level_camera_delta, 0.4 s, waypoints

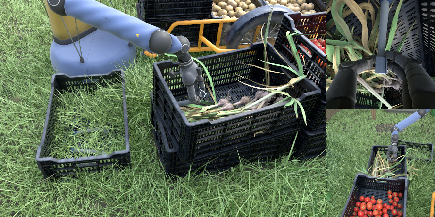R 168 879 949, 35 93 -6, 26 -3 97, 16, tips 0 -19 176, 15 18 176, -15 21 178. Camera 1251, 1 71 71, 100 -2 0

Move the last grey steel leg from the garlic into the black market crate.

R500459498500500500485t500521491i500486495m500480493
